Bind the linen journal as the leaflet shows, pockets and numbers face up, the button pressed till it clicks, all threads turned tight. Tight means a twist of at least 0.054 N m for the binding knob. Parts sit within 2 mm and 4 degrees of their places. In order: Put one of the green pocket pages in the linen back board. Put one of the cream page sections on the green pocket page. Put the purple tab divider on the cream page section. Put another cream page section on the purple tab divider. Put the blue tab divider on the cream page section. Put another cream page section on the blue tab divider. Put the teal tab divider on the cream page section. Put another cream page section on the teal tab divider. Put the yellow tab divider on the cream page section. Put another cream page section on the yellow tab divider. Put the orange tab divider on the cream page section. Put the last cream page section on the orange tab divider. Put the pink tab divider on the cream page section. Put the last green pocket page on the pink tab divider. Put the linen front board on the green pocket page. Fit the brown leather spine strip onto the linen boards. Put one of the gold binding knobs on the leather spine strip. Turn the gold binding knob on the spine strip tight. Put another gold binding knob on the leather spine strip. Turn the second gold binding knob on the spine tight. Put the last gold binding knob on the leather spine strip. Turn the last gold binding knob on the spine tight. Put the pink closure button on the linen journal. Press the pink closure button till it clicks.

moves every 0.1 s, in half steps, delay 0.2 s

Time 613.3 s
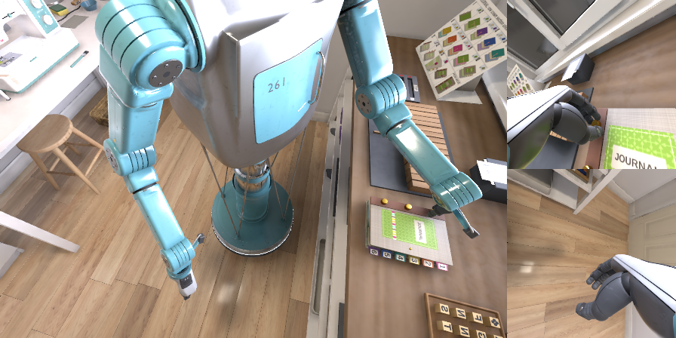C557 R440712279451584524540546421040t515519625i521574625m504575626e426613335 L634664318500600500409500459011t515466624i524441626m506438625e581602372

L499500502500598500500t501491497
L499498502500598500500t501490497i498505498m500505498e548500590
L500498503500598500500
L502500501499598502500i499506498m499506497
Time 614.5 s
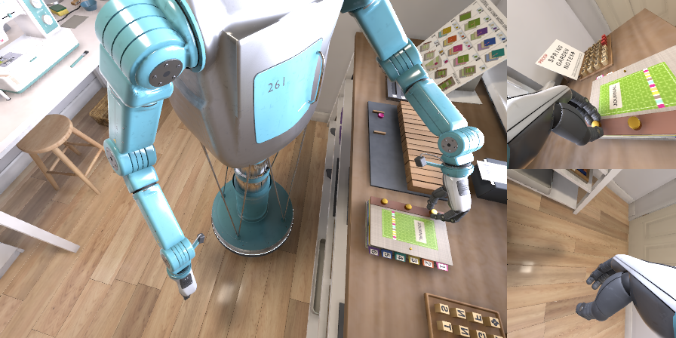C557 R440712279451584524540546421040t515519625i521574625m504575626e426613334 L634664318500600500465500594013t515467624i524441625m506438625e604599407

L501498498500404500500
L501500498501400498500t500501500i500498500m500501500
L503500500501400498500t500501500e450516423
L501498498501400498500t500501500i499498500
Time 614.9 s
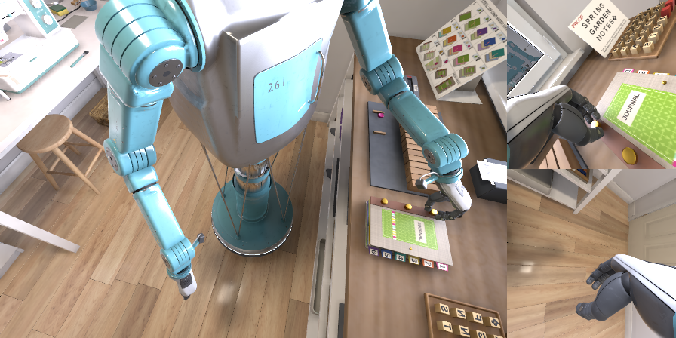C557 R440712279451584524540546421040t515519625i521574625m504575626e426613334 L634664318499600500415499553016t515468624i524439625m506435625e594608403

L501498498503400497500t500501500
L500500500503402497500
L498500499501410498500t500497500i500503500m500503500
L498498499501442498500t500495500i500504500m500505500
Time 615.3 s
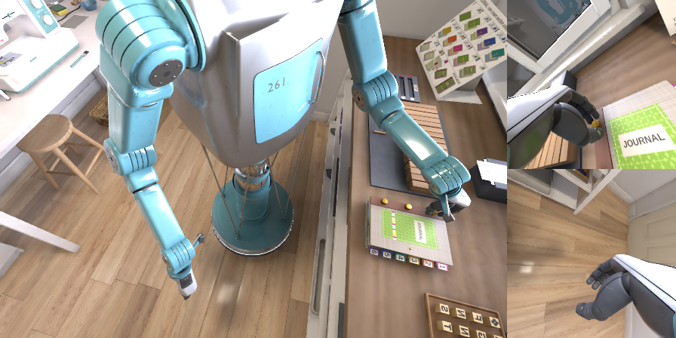C557 R440712279451584524540546421040t515519625i521574625m504575626e426613335 L634664318499600499404499473018t515469624i524437625m506437625e582606379

L500498500501474498500i500505500
Lt500496500i500499500m500500499
L498500499501510498500t500498499i500501500m500502499
L500500500501546498500t501494498i499503499m500504498
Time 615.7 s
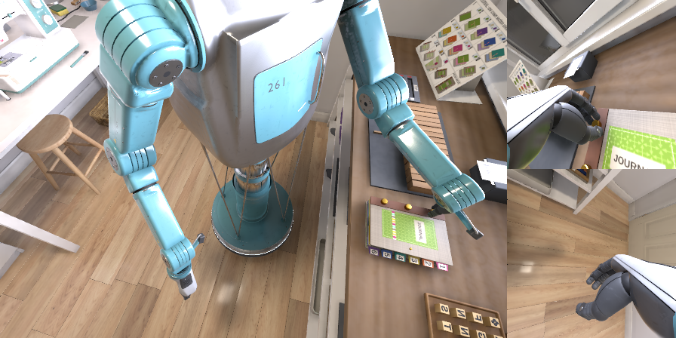C557 R440712279451584524540546421040t515519625i521574625m504575626e426613335 L634664318500600499415499448012t515466625i524440626m506439626e581601370

L500500503500578500500t501491497i499506498m500507498e516548591
L500500503500594500500
L499500502500598500500t500490497
L499500502500598500500
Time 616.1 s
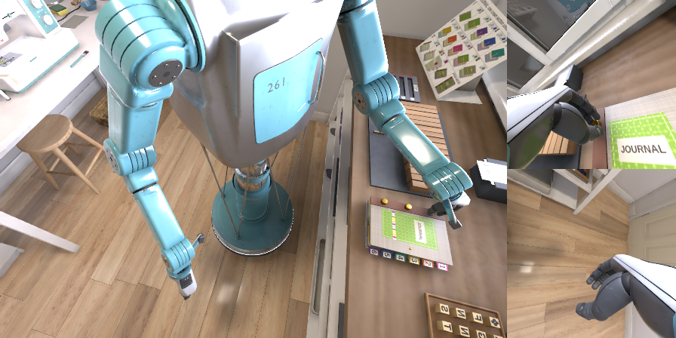C557 R440712280451584524540546421040t515519625i521574625m504575626e426613334 L634664318500600500400500495010t516465624i524441625m507439625e584609386

L500500500499598502500e552490581
L500500500499596502500
L502500501499596502500
L500500500500596503500
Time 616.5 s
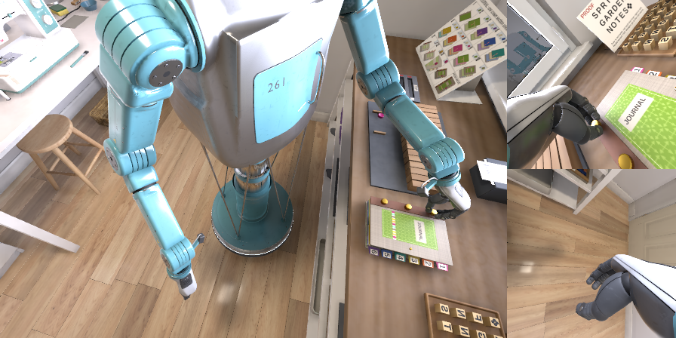C557 R440712279451584524540546421040t515519625i521574625m504575626e426613334 L634664318500600501417500556010t516465624i524441625m507439626e591609400

L502500501499588502500t500493498i500503499m500505498
L503498500499556502500t500498500i500501500m500502500
L501498498499518502500t500501500i500499500m500499500
L498500499500474500500i500498500m500498500
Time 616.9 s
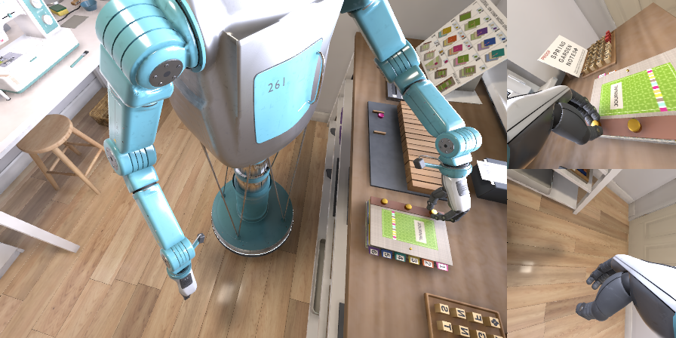C557 R440712279451584524540546421040t515519625i521574625m504575626e426613335 L634664319500600500469500595011t515465624i524441625m507439626e603600408

L498500499500436500500t500501499i500497500m500497500
L501500498500414500500
L501500498500404500500i500499500
L501500498498400499500
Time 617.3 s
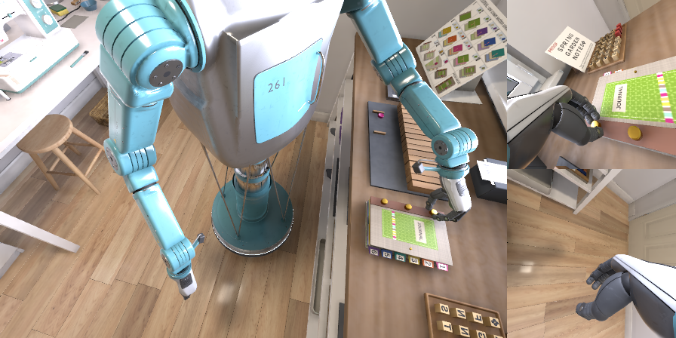C557 R440712279451584524540546421040t515519625i521574625m504575626e426613335 L634664318500600501445499584015t515467624i524439625m507436626e601602407

L500500500500400497500t500501500
L502498501501400498500e453506418
L503498500501400498500i500499500
L501500498501400498500m500501499
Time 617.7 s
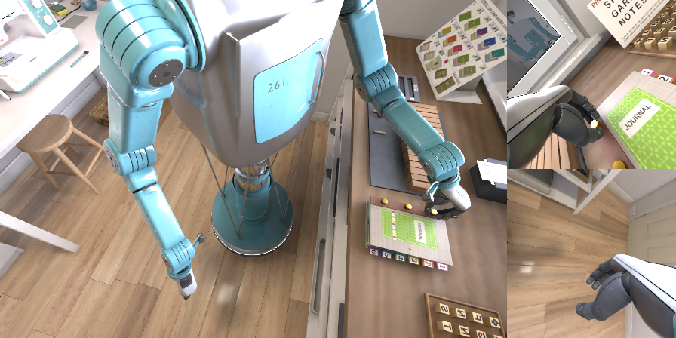C557 R440712279451584524540546421040t515519625i521574625m504575626e426613335 L634664318499600499404499526016t515468624i524438625m507436626e589610397

L498500499501402498500t500501500
L497498500503430497500t500501501
L497498500503470497500
L499498502501492498500
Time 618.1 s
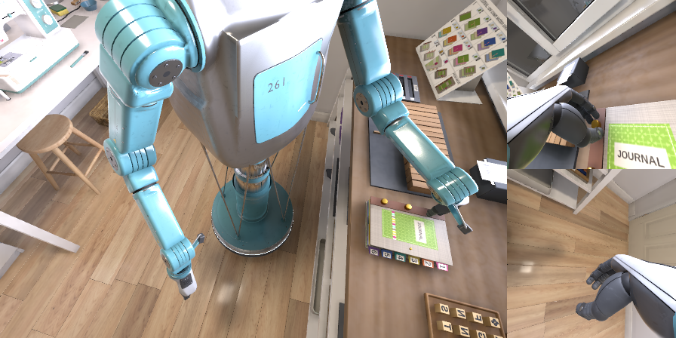C557 R440712279451584524540546421040t515519625i521574625m504575626e426613335 L634664318500600499411499454018t515469624i524437625m507436625e582603372

hold
Lt500498500m500501500
L500500500500498500500t500494499i500504500m500505500
L500500500500494500500
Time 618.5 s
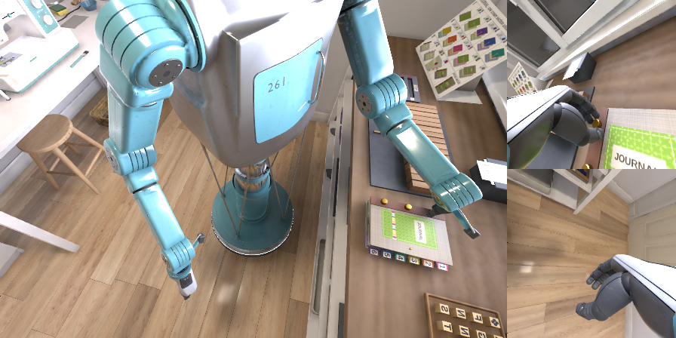C557 R440712279451584524540546421040t515519625i521574625m504575626e426613335 L634664318500600500413500451018t515469625i524437625m507436625e581602371

L500500500500494500500t500495500i500504500m499500500
L501500498500500500500t500498500i499500500m500501499
L501500498500530500500t501495498i499502499m500504498
L500502500500568500500t501493497i499503499m500505498e512544577
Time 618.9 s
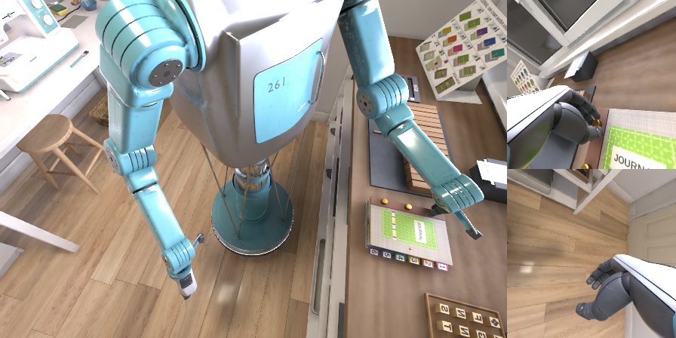C557 R440712279451584524540546421040t515519625i521574625m504575626e426613334 L634664318500600500414500449013t515466625i524439626m506438626e581601370

L500500503500590500500
L499500502500596500500t501492498
L500500500500598500500i499503499
L500500500500598500500t500491497m500505498
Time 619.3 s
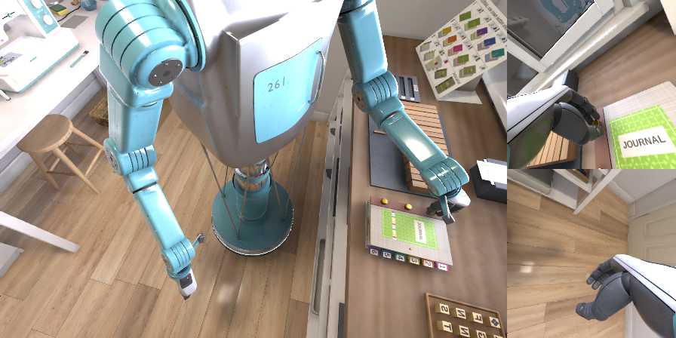C557 R440712280451584524540546421040t515519625i521574625m504575626e426613334 L634664318500600500400500497011t516465624i524440625m506439625e584608384

L500500500499596502500e557480575
L500500500499596502500i500504499
L500500500500596503500
L500500500500594503500
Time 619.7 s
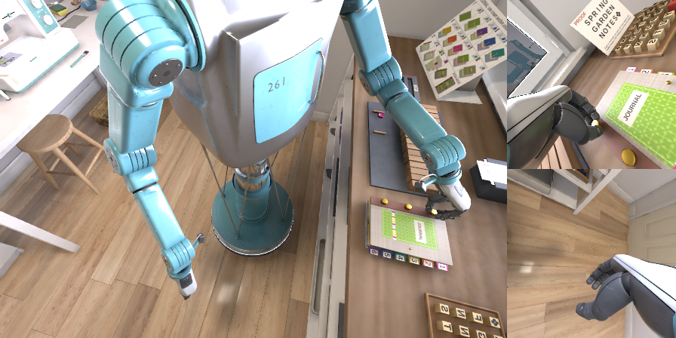C557 R440712279451584524540546421040t515519625i521574625m504575626e426613334 L634664318501600501430500571011t516465624i523440625m506439625e596606405

L501498498499570502500t500496499i500501499m500502499
L501498498497536500500t501500500i500499500m500499500
L500500500499492502500t500501500i499498500
L498500499500448503500i499497500m500498500
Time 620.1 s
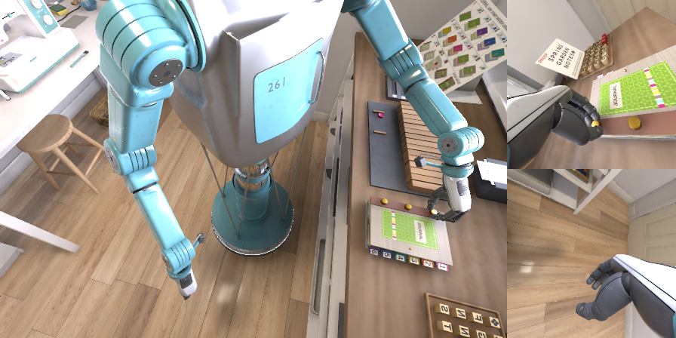C557 R440712279451584524540546421040t515519625i521574625m504575626e426613334 L634664318501600500473500596012t516466624i524440625m506439625e605599407

L498500499500420500500
L501500498500408500500i500499500m500499500
L501500498500402500500
L500500500501400498500
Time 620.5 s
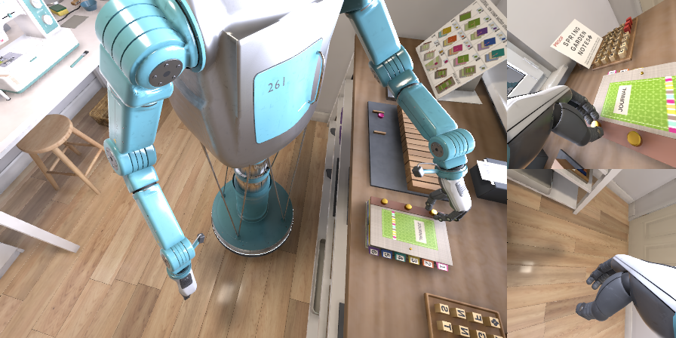C557 R440712279451584524540546421040t515519625i521574625m504575626e426613334 L634664318499600500436500577015t515467624i523438625m506437625e600603407

L500500500503400497500
L500500500501400498500m500501500
L500500500501400498500e468480404
L502500501503400497500
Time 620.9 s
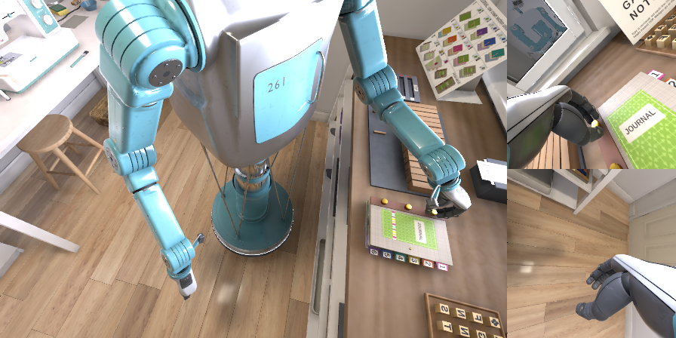C557 R440712279451584524540546421040t515519625i521574625m504575626e426613335 L634664318499600499400499506015t515467624i523438625m506437625e585609389

L500498500503416497500t500497501i501502501m500499500
L497498500501450498500t500501500i501503500m500499500
L499498502501478498500i500504500
Lt500499500i500501500
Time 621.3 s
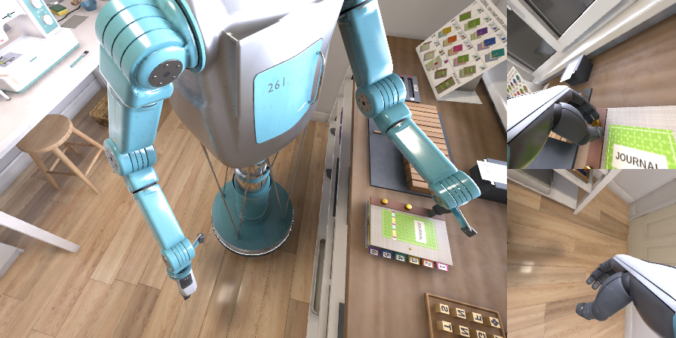C557 R440712279451584524540546421040t515519625i521574625m504575626e426613335 L634664318500600499413500451014t515466625i524439626m506436625e582602371

L500500500502516501500t500494499i499502499m500502499
L500502500502554501500t500493499
L500502503500584500500
L500500503500596500500t500495499i500503500m500502500e525538606
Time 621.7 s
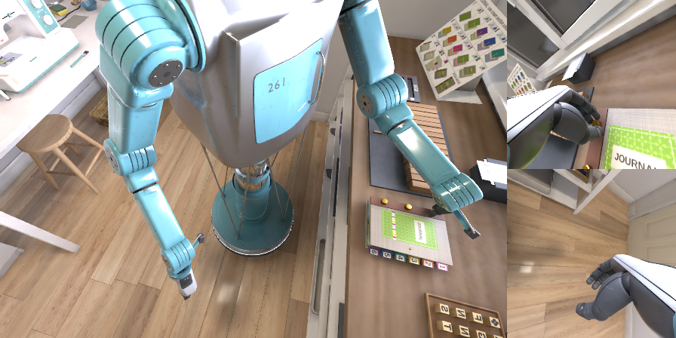C557 R440712279451584524540546421040t515519625i521574625m504575626e426613335 L634664318500600500410500457013t515465624i524439625m506437625e582602372

L500500503500598500500t500494498i500503499m500503499
L500500503500598500500t500493498i499504499
L500500503499598502500t500491497m500503499e552488581
L502500501499598502500t500491497i499504499
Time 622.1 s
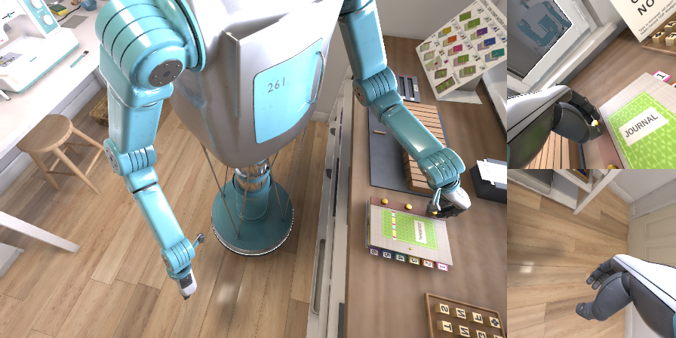C557 R440712279451584524540546421040t515519625i521574625m504575626e426613334 L634664318500600501406500534011t516465624i524440625m506438625e588610396

L502500501499596502500t500491497m500504499
L502500501499594502500
L503500500499584502500t500494498i500503499m500503499
L503498500497552500500t500499500i500501500m500501500
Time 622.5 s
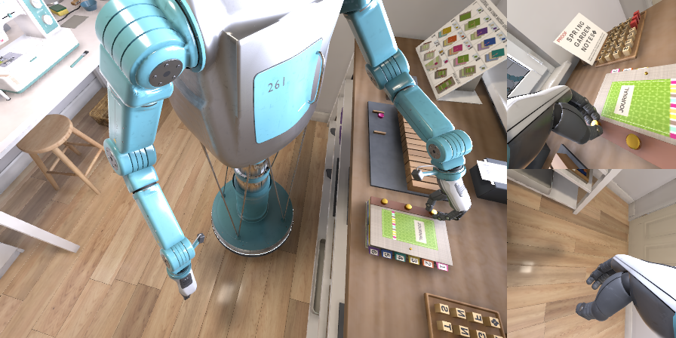C557 R440712280451584524540546421040t515519625i521574625m504575626e426613334 L634664318500600501452499588010t515464624i523441625m506438625e601602407

L503498500497510500500t500501500i500499500m500499500
L501500498499464502500t500501500i500498500m500498500
L500500497502430501500i500497500m500497500
L500500497500412500500
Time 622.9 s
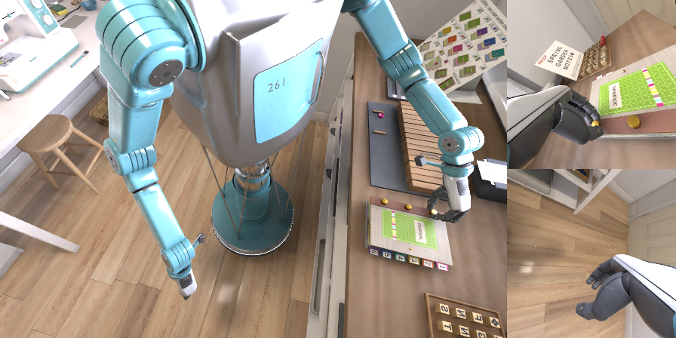C557 R440712279451584524540546421040t515519625i521574625m504575626e426613334 L634664318500600500467500595013t516466624i524440625m506437625e604599408

L501500498498406499500m500499500
L501500498500402497500m500501500e445530444
L501500498501400498500m500503500
L501498498501402498500
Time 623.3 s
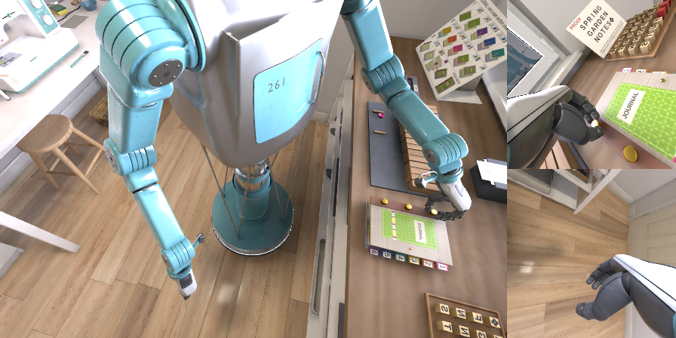C557 R440712279451584524540546421040t515519625i521574625m504575626e426613335 L634664318499600500412499548016t516467624i524437625m506435625e592609400

L500498497501402498500
L500500497501402498500
L498500499501406498500t499500500i500502500m500502500
L498498499503436500500i500505500m500504500
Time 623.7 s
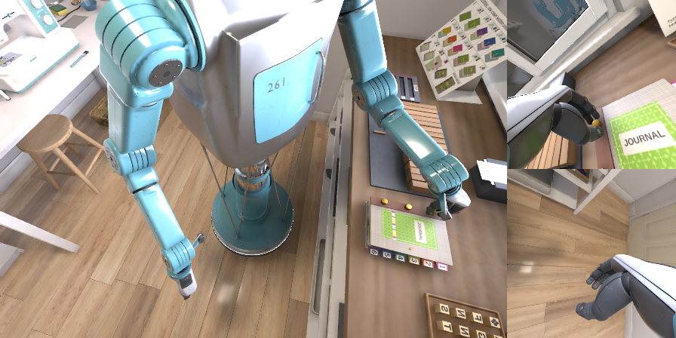C557 R440712279451584524540546421040t515519625i521574625m504575626e426613335 L634664318499600499403499477015t515467624i524437625m506438625e583607380

L498498499503470500500m500505500
Lt500499500i500501500m500501500
L498500499500504500500t501495499i499501499m500501499
L498500499500538500500t501490497i499503498m500503498
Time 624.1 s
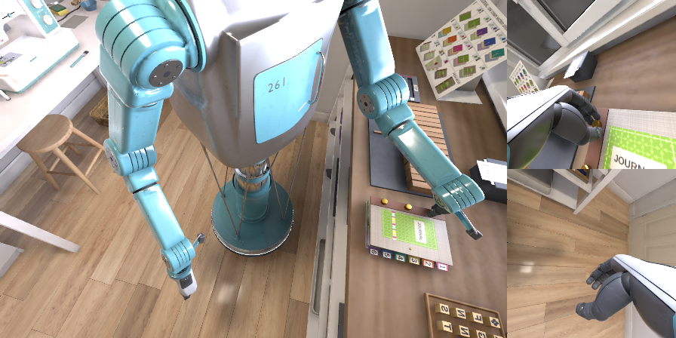C557 R440712279451584524540546421040t515519625i521574625m504575626e426613335 L634664318500600500414500448013t515468625i524440626m506439626e582601370

L500500500500574500500t501489497i499505498m500505497e514548587
L500500503500592500500t501491497
L499500502500596500500m500506498
L500500500500598500500
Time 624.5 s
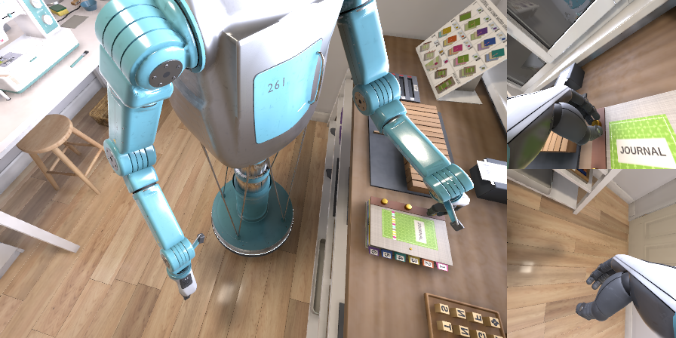C557 R440712280451584524540546421040t515519625i521574625m504575626e426613335 L634664318500600500400500491011t515465624i524440625m507439625e584608385

L500498500499598502500e551492586
L500498500499598502500
L500500500499596502500t500492498m499505498
L500500500499594502500t500491498
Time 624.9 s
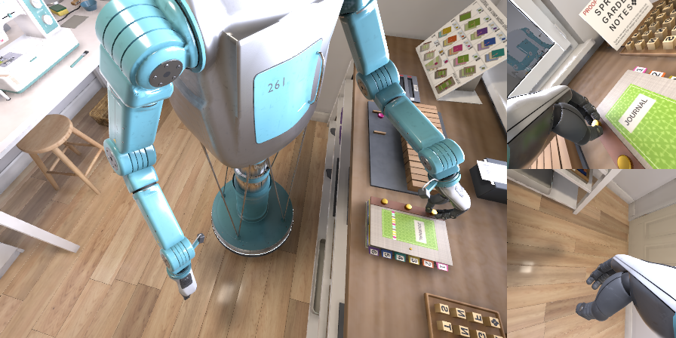C557 R440712280451584524540546421040t515519625i521574625m504575626e426613335 L634664318500600501415500553011t516465624i524440625m507439625e591609399

L500500500499590502500t500492498i499503499
L502498501499564502500t500497499i500501500m500502499
L503498500499528502500t500500499i500499500m501499500
L498500499500482503500t500501499i500498500m501498500
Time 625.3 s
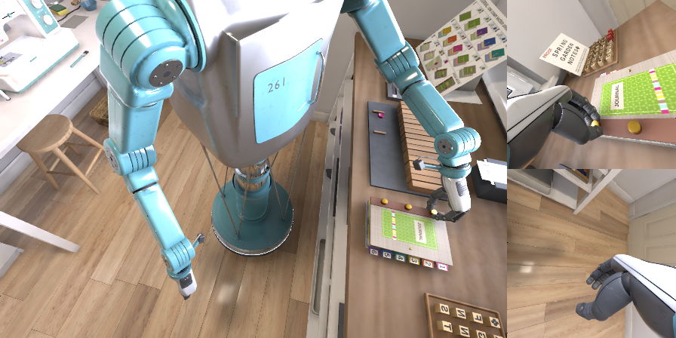C557 R440712279451584524540546421040t515519625i521574625m504575626e426613335 L634664318501600500466500594011t515465624i523441625m506440625e603601407

L498500499500442500500t500501500i500498500m501497500
L498500499500418500500i500498500m500498500
L500500500500406500500i500499500
L500500500501400498500
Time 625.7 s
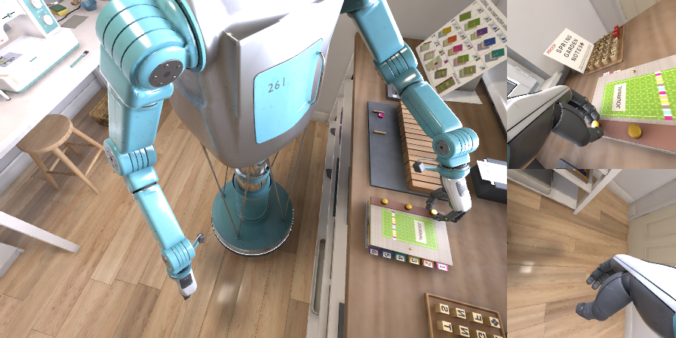C557 R440712279451584524540546421040t515519625i521574625m504575626e426613335 L634664318500600500448500585015t515468624i524439625m507437625e602602407

L500500500501400498500
L500500500501400498500t500501500e452508420
L501500498501400498500
L501500498501400498500
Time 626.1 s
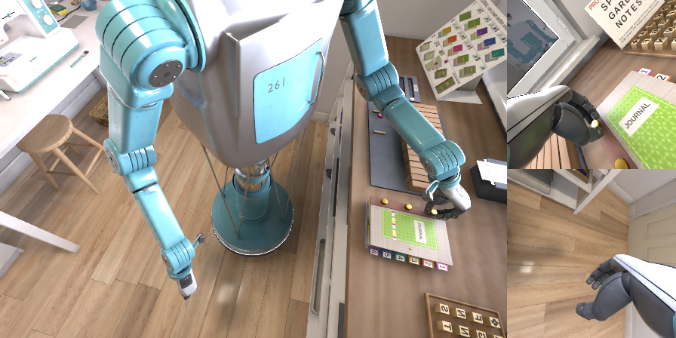C557 R439712279451584524540546421040t515519625i521574625m504575626e426613335 L634664318499600500402499521016t516468624i524438625m507436625e588609393

L500500500501400498500t500501500
L499498502503424497500i500499500
L496498502503462497500
hold
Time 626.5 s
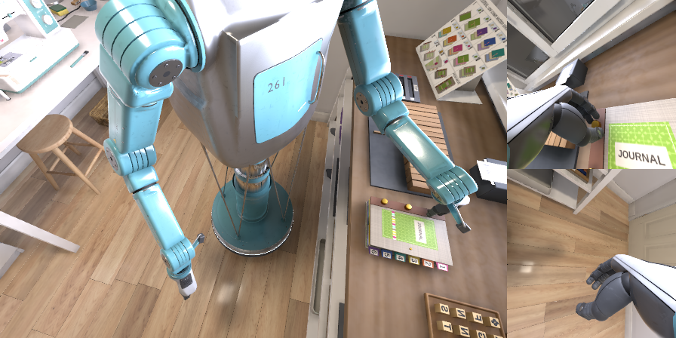C557 R440712279451584524540546421040t515519625i521574625m504575626e426613335 L634664318499600499411499455017t515469624i524438625m507436625e582603373

hold
hold
L501500498502496501500t500495500i500504500m500505500
L501500498502494501500
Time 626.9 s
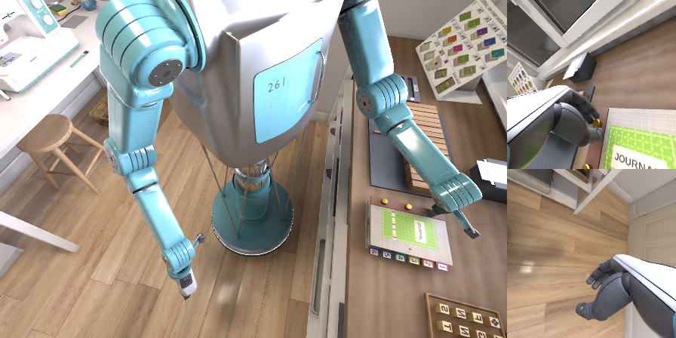C557 R440712280451584524540546421040t515519625i521574625m504575626e426613335 L634664318500600500413500451018t515469624i524437625m507436625e582602371

L500500500500496500500m500505500
L500500500500506500500t500499499i500499500m500501499
L500502500500540500500t500495498i499501499m500503498
L500502500500578500500t501491497i499504499m500504498e513550591
